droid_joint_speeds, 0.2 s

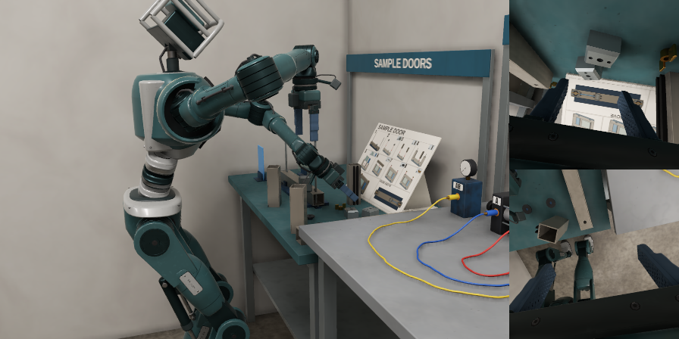R joints 128 65 -108 121 -68 97 -125, 358 -270 333, 0 0 -100, 0 -100 0, 110. L joints 79 0 -111 73 -145 58 91, 583 -80 82, 70 -12 -70, 16 99 0, 67. Torso joints 398. Base. Camera -104 -1542 546, 23 95 -22, 97 -25 -4

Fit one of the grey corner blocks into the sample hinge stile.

[0.00, 0.00, 0.00, 0.00, 0.00, 0.00, 0.00, 0.00, -0.21, -0.08, -0.07, -0.24, -0.16, -0.14, 0.05, 0.39, 0.000, 0.000, 0.000, 0.00]
